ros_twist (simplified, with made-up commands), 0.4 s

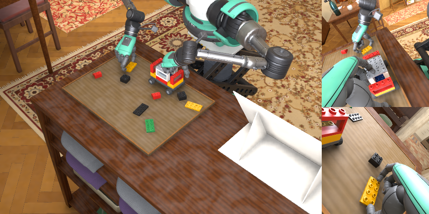R 486 -30 836, 2 0 -100, 87 49 2, 35, tips 15 12 112, 15 81 114, 6 43 69, -10 41 61, -21 40 55. L 408 227 944, -29 -7 -95, -25 97 1, 48, tips 15 -4 124, 15 -90 125, 6 -43 75, -10 -40 66, -21 -39 60. Base. Camera 1163 1217 1969, -40 -59 -70, -82 57 -1

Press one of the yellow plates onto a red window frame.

right_twist: {linear: {x: -0.001, y: 0.001, z: 0.034}, angular: {x: 0.00, y: 0.00, z: 0.00}}
right_gripper: {position: 0.020}
right_thumb: {thumb_x: 0.000, thumb_y: 0.000, thumb_z: 0.000}
right_index: {index_x: 0.000, index_y: 0.000, index_z: 0.000}
right_middle: {middle_x: 0.000, middle_y: 0.000, middle_z: 0.000}
right_ring: {ring_x: 0.000, ring_y: 0.000, ring_z: 0.000}
right_little: {little_x: 0.000, little_y: 0.000, little_z: 0.000}
left_twist: {linear: {x: 0.000, y: 0.000, z: 0.000}, angular: {x: 0.00, y: 0.00, z: 0.00}}
left_gripper: {position: 0.047}
left_thumb: {thumb_x: 0.000, thumb_y: 0.000, thumb_z: 0.000}
left_index: {index_x: 0.000, index_y: 0.000, index_z: 0.000}
left_middle: {middle_x: 0.000, middle_y: 0.000, middle_z: 0.000}
left_ring: {ring_x: 0.000, ring_y: 0.000, ring_z: 0.000}
left_little: {little_x: 0.000, little_y: 0.000, little_z: 0.000}
cmd_vel: {linear: {x: 0.000, y: 0.000}, angular: {z: 0.000}}
